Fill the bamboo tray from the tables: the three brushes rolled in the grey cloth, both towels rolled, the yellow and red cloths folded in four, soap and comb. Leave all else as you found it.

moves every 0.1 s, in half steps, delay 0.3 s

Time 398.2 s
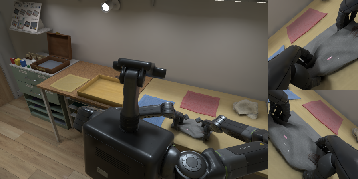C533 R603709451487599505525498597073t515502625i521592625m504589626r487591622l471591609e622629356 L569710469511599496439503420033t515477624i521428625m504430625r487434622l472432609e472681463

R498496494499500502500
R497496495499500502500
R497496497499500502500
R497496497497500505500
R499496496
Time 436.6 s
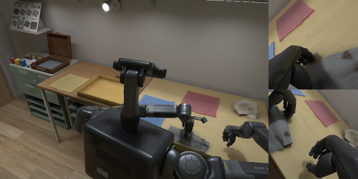C533 R624696423495600500502500600018t515530624i521563625m504563626r487564622l473566609e622626325 L580708452496599484447485416061t515491624i521415625m504415625r487414622l472412609e492670459

L497498497502500499500t500494500i500506500m500505500r500505500l500507500
L497498497503500497500t500488500i500511500m500511500r500511500l500512500
L495500495503500497500t500488500i500512500m500512500r500512500l500513500e499498504
L495500497503500497500t500502500i500511500m500511500r500512500l500505500
L496500499505500497500t500493499i500503499m500501500r500505500l500504500
L496502499t500492499i500502500r500503500l500503500
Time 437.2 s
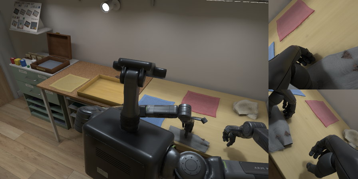C533 R624696423495600500502500600018t515530624i521563625m504563626r487564622l473566609e622626325 L580708452497599485447486416048t515485624i521422625m504422625r487421622l472421609e492670459

L495502497506500498500t501489499m500499500r500501500
L495504497506500498500i500502500l500502500
L495504497505500497500t501492499i500503499m500502499l500502500
L495506497503498497500m500503499l500502500
L495508497503498497500
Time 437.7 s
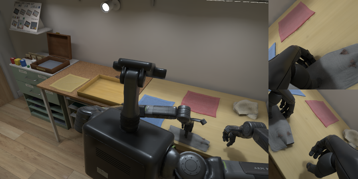C533 R624696423495600500502500600018t515530624i521563625m504563626r487564622l473566609e622626325 L580708451499599488447490416041t515482624i521427625m504425625r487428622l472427609e491670460

L495508497504498499500
L496508499504500499500
hold
hold
hold
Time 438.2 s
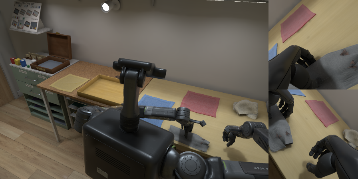C533 R624696423495600500502500600018t515530624i521563625m504563626r487564622l473566609e622626325 L580708451502600492447494416040t514482624i521428625m504425625r487428622l472429609e491670460

hold
L496508499t501493500i500501500m500501500r500501499l500499500
Lt501499500i500496500m500498500r500496500l500494501
L493510498t501505500i500491500m500493500r500493500l501490500
Lt501507500i500490500m500492500r501492500l500487500
Lt500507500i500492500m500493500r500492500
L498498499501500498500t500505500i500496500m500497500
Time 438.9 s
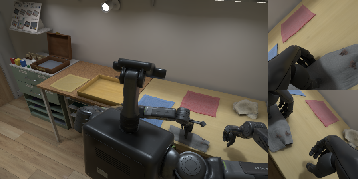C533 R624696423495600500502500600018t515530624i521563625m504563626r487564622l473566609e622626325 L579708451502600492446494416043t514483624i521426625m504424625r487426622l472426610e491671460

L495498497t500502500i500499500
Lm500499501
Lt500499501
hold
L498500499t500499500
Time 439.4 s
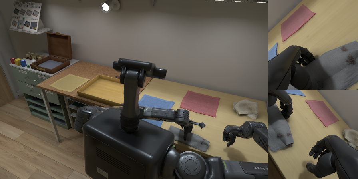C533 R624696423495600500502500600018t515530624i521563625m504563626r487564622l473566609e622626325 L579710450502600493447495416058t515490624i521417625m504417625r487417622l472415609e490672460

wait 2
L498500499500500500500t500495500i500506500m500506500r500506500l500505500
Lt500490500i500512500m500511500r500511500l500511500
Lt500488500i500512500m500512500r500512500l500511500
Lt500491499i500504500m500502499r500505499l500504500
Lt502473493i499512497m500505498r500503499l500503500
Lt504459484i499520494m500510496r500503500l500503500
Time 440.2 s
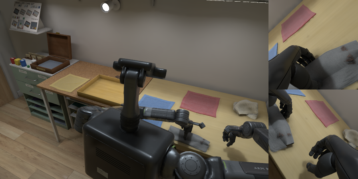C533 R624696423495600500502500600018t515530624i521563625m504563626r487564622l473566609e622626325 L579710450502600494447496416049t515486624i521422625m504421625r487422622l472420609e490672460

Lt504462484i499521494m500512497
L498498501t503477491i500515496m500509499r501505499l500505500
Lt501490497i500512498r501505499l501505500
L501498502t500496500i500509499m500505500r500503499l501506500
Lt499501501i500505499m500504500r500501500l500505500
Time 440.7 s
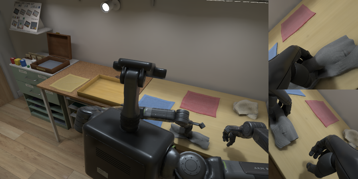C533 R624696423495600500502500600018t515530624i521563625m504563626r487564622l473566609e622626325 L579710450502600493447495416009t517458618i520435623m504432623r487429622l472428609e490672460

Lt498507503i500501500m500502501l500505500
L498500501t498510503i500498501m500500501r500499501
hold
hold
Lr500501500
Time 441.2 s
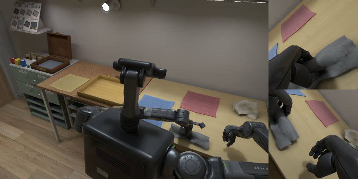C533 R624696423495600500502500600018t515530624i521563625m504563626r487564622l473566609e622626325 L579710450502600493447496416014t516465622i521437624m504435625r488432621l472436609e490672460

hold
hold
hold
hold
L498492501r500501500
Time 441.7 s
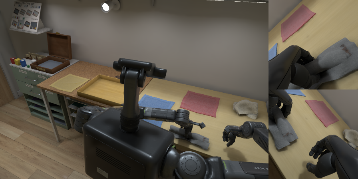C533 R624696423495600500502500600018t515530624i521563625m504563626r487564622l473566609e622626325 L579710451502600493447496416021t515471624i521435625m504434625r488432622l473438609e490672460

L498488501
L498484501
L498484499t500499500
L498484499r500501500
L498484499
L498478501
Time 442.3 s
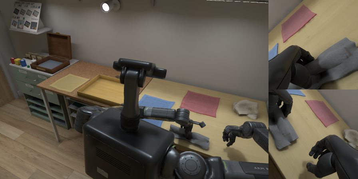C533 R624696423495600500502500600018t515530624i521563625m504563626r487564622l473566609e622626325 L579708451502600493447496416022t515472624i521435625m504434625r488433622l473438609e490671460

L501472502
L501468504
L499468504r500501500
L499468504
L499470502
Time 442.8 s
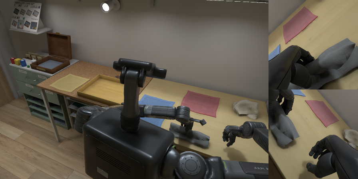C533 R624696423495600500502500600018t515530624i521563625m504563626r487564622l473566609e622626325 L579703451502600493447496416022t515471624i521435625m504434625r488434622l473438609e491669461

L499480502t500506500i501494500m500496500r500494500l500491500
L498490501t500507500
Ll500491500
Lt500502500i500499500
hold
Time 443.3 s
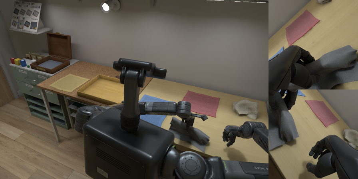C533 R624696423495600500502500600018t515530624i521563625m504563626r487564622l473566609e622626325 L580698452502600493447496416023t515472624i521434625m504433625r488434622l472436610e492666461

hold
hold
hold
hold
hold
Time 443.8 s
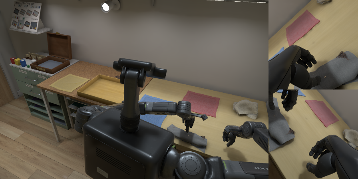C533 R624696423495600500502500600018t515530624i521563625m504563626r487564622l473566609e622626325 L580698452502600493447496416033t515477624i521430625m504430625r488429622l472427610e492666461

L483494513506508490500e470500520
L467490525511516481500
L456486536516522473500
L455486534516524473500
L457488532514524476500
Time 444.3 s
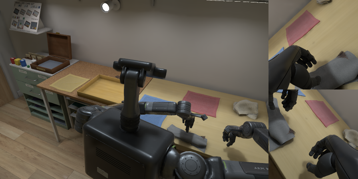C533 R624696423495600500502500600018t515530624i521563625m504563626r487564622l473566609e622627325 L578697453506600496444499417032t515477624i521430625m504430625r488429622l472427610e487667465

L459488531514522476500
L457488534514522474500
L457488534514522474500e399502516
L455488534514522474500
L457488534516522475500
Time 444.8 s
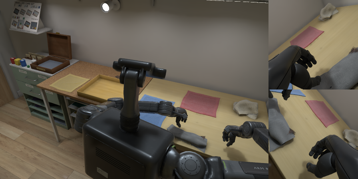C533 R624696423495600500502500600018t515530624i521563625m504563626r487564622l473566609e622627324 L569694462527596505431523431032t515477624i521430625m504430625r488429622l472427610e463670472

L457490534516522475500
L460490535514524474500
L460494535514524474500
L462500537514522474500
L462504537516522473500
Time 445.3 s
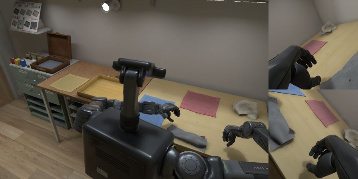C533 R624696423495600500502500600018t515530624i521563625m504563626r487564622l473566609e622626325 L560691471549587509427546449032t515477624i521430625m504430625r488429622l472427610e439670473

L464504536514522474500
L464504536514524474500
L466502536514524474500
L466504536516522475500
L465504534516522475500
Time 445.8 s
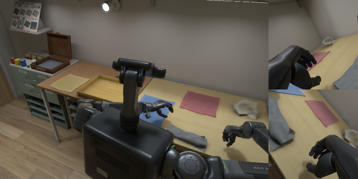C533 R624696423495600500502500600018t515530624i521563625m504563626r487564622l473566609e622626325 L553691480567574508431565468032t515477624i521430625m504430625r488429622l472427610e425671470

L464504536514522474500
L464504536514524474500
L466504536514524474500
L469504533514522476500
L479502522510514483500
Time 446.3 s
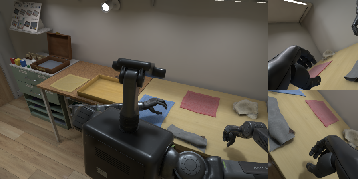C533 R624696423495600500502500600018t515530624i521563625m504563626r487564622l473566609e622626325 L544692490583556501445583491032t515477624i521430625m504430625r488429622l472427610e419677464

hold
hold
hold
hold
Lt505498500i500496500m500499501
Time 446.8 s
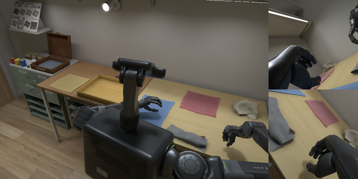C533 R624696424495600500502500600018t515530624i521563625m504563626r487564622l473566609e622626325 L539693495590544494457590505032t515477624i521430625m504430625r488429622l472427610e422679463

Lt529484498i501477500m500486504r499495501l500499500
Lt548464485i503455493m500459502r498476502l497489499
Lt548446469i505437476m500439492r497454496l493475495
Lt522438456i504454476m501438478r496442483l490461484
Lt495449460i502475482m501460480r497455479l492466482
Lt485470477i501492492m501482487r498475483
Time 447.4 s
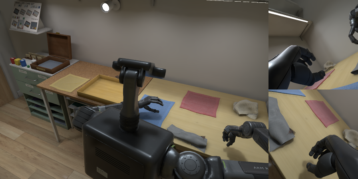C533 R624696423495600500502500600018t515530624i521563625m504563626r487564622l473566609e622626325 L540693495590544494457590504041t552457619i523398624m503404630r486415624l471422609e422679463

Lt492490493i501493493m500491491r499490491l498492493
Lt494496499m500493493r500492492l498493493
Rt504502501i500505501m500501500
Rt527514497i501526501m499515504r500505501
Rt546532485i503554492m499537504r499520503l496511500 Lr500499499
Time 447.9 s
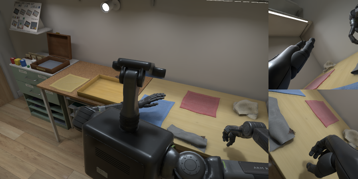C533 R624696423495600500502500600018t515530624i521563625m504563626r487564622l473566609e622626325 L540693495590544494457590504027t559398575i526360600m504352608r483361603l462383591e422679463

Rt546548468i505567477m500566493r497550497l491530495
Rt523556457i504551475m501572476r496571478l489545485 Lt500500499
Rt499547461m501549476l490541481
Rt487529477i501509492m501522483l496525484
Rt492510492i501507493m500508492r499510491l500510491
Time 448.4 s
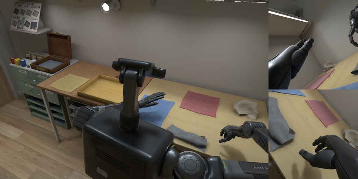C533 R624696423495600500502500600034t559557612i524613620m503600630r486585625l469578609e622626325 L540693495590544494457590504030t556396575i527356597m504346602r483355597l460378586e422679463

Rt493503500m500506494r499505494l501504496
R485504500503506497500t497501500l500504496
R459512500511516495500i500501499
R436518502519522493500r500501499l500500499e497520482
R426518503523524492500l500500499e498534484
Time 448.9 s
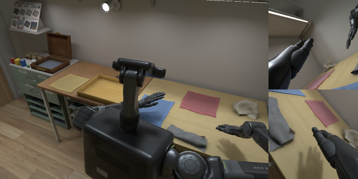C533 R624696423495600500502500600029t558603574i527643598m504652604r482643600l461618592e622626325 L540693495590544494457590504030t556396574i527356597m504346602r483355597l460378586e422679463

R427518504523524492500l499501498e499546490
R429518506523526492500l499503496e501544504
R429520506523526492500e504542515
R427520506525526492500e505542534
R433518511523522492500
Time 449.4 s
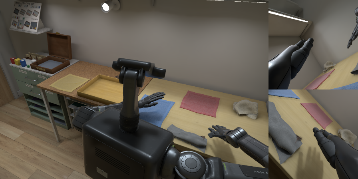C533 R609701425503599515520485597030t556604574i527644597m504653602r482645597l460621587e621634321 L540693495590544494457590504030t556396574i527356597m504346602r483355597l460378586e422679463

R444516516519516493500
R454518522515512494500
R457520526513510495500
R457520526511510495500
R459520525511510493500
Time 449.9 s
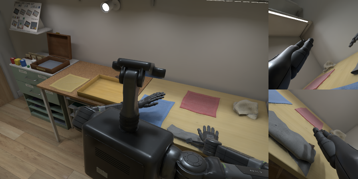C533 R595705428512595530535468588030t556604574i527644597m504653602r482645597l460623585e622643329 L540693495590544494457590504030t556396574i527356597m504346602r483355597l460378586e422679463

R458522523511508493500e486544566
R457522524511508495500e482544565
R457522524511508495500e477546562
R457520526513510495500e472550561 L499496498
R458520523513510493500
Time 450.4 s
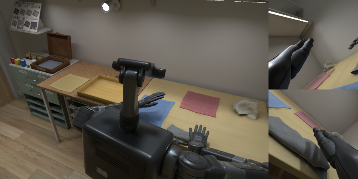C533 R585711435520590538540457581030t556604574i527644597m504653602r482645597l460623585e621654345 L540693495590544494457590504030t556396574i527356597m504346602r483355597l460378586e422679463

R458520523511510493500
R466518519509508496500
R480510511
hold
hold
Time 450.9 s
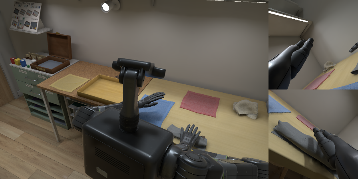C533 R574717442528585545545447572030t556604574i527644597m504653602r482645597l460623585e612668362 L539693495590544494457590504030t556396574i527356597m504346602r483355597l460378586e422679463

hold
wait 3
R501498498
hold
hold
hold
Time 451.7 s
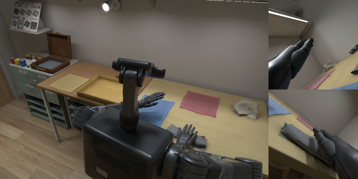C533 R572717443529584546545446571030t556604574i527644597m504653602r482645597l460623585e612669362 L539693495590544494457590504030t556396574i527356597m504346602r483355597l460378586e422679463

R499504496
R498510494
R498516492
R496516493
R497516495
R497516495e497504503
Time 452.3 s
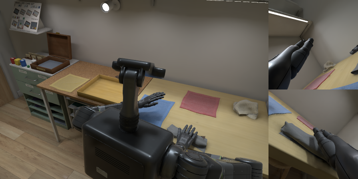C533 R572718443529584546545446571030t556604574i527644597m504653602r482645597l460623585e611670362 L539693495590544494457590504030t556396574i527356597m504346602r483355597l460378586e422679463

R498516494
R498514492
R498512494
Rl500499502
Rt499500502
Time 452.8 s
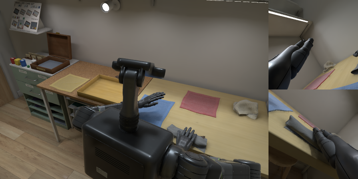C533 R572722442529584546545445571030t556604574i527644597m504653602r482645597l460624583e610671362 L539693495590544494457590504030t556396574i527356597m504346602r483355597l460378586e422679463

hold
Rl501496505
Rt500499502l502496506
Rt498500502l502495506
Rt500499501l502495507
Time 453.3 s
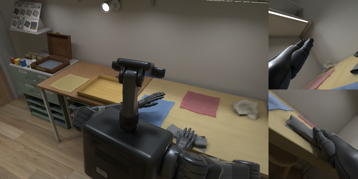C533 R572723442530583547545445570029t556604574i527644597m504653602r482645597l459627580e610672362 L539693495590544494457590504030t556396574i527356597m504346602r483355597l460378586e422679463

Rt499500500l500498503
Rl500501499
Rt500501499l499501498
Rl500500499
Rl499501498
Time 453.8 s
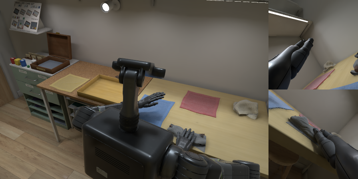C533 R572724442529584546545446571030t555603575i527644597m504654602r482645597l461622587e610672362 L540693495590544494457590504030t556396574i527356597m504346602r483355597l460378586e422679463

Rl500502497
Rt501500500
R499500498l500502496
Rl499502496
Rt498500500l499502496
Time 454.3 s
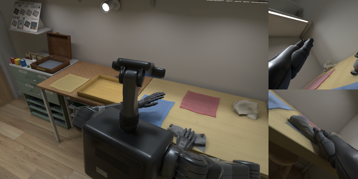C533 R572724442529584546545446571029t556604574i527644597m504654602r482645597l460622587e610672362 L539693495590544494457590504030t556396574i527356597m504346602r483355597l460378586e422679463

Rt499500500l499502496
R499498498l500502495
R499492498l499503494
R499484498l500502497
R502480499l500500501
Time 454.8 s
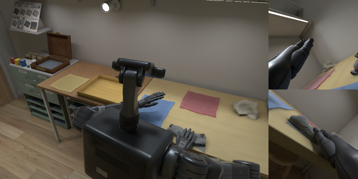C533 R571724442529584546545446571030t555604574i527644597m504654602r482645597l460622586e610672362 L539693495590544494457590504030t556396574i527356597m504346602r483355597l460378586e422679463

R501482498
Rl501498503
R499494498
Rl500499501
hold
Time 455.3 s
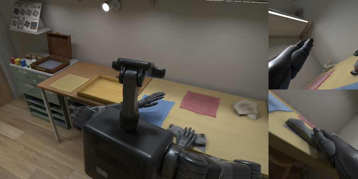C533 R571721441529584546545446571030t555604574i527644597m504654602r482645597l460624584e611671361 L539693495590544494457590504030t556396574i527356597m504346602r483355597l460378586e422679463

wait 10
R496496499496500501500
R490496501493500504500
R486494504493500504500
R486494504493500504500
R490498503495500503500
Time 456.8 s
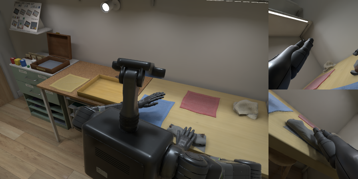C533 R571721441529585544546447572030t555604574i527644597m504654602r482645597l460623585e611671362 L539693495590544494457590504030t556396574i527356597m504346602r483355597l460378586e422679463

R494504500497500503500
R498510499e500498506
R498508499499500502500e500498506
R500504500
R500500500498500501500
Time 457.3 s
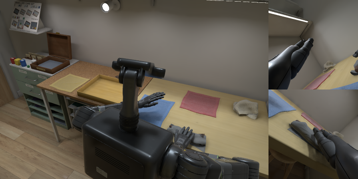C533 R568721442526588540547452574030t555604574i527644597m504654602r482645597l460623585e610671364 L539693495590544494457590504030t556396574i527356597m504346602r483355597l460378586e422679463

hold
R499498498
hold
R501500498
R502502501
R505504505
R507502511
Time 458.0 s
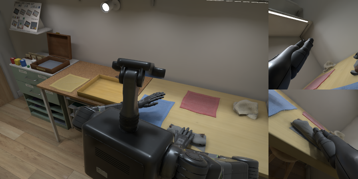C533 R568722442525588539547453575030t555604574i527644597m504654602r482645597l460623585e610671365 L539693495590544494457590504030t556396574i527356597m504346602r483355597l460378586e422679463

R507500513
R508496514
R510496514
R510498514
R510498514
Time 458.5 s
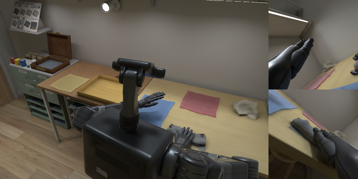C533 R569723444525588539547453575030t555604574i527644597m504654602r482645597l460623585e610671365 L539693495590544494457590504030t556396574i527356597m504346602r483355597l460378586e422679463

R510498514
R510498514
R510498514
R510498514e502490508
R510498514
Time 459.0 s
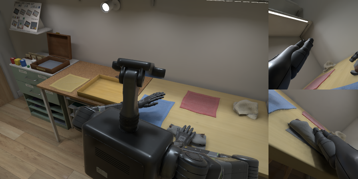C533 R572723449525588539547453575030t555604574i527644597m504654602r482645597l460623585e610670366 L539693495590544494457590504030t556396574i527356597m504346602r483355597l460378586e422679463

R507498513
R507498513
R510498514
R510498514
R507498511t499500500
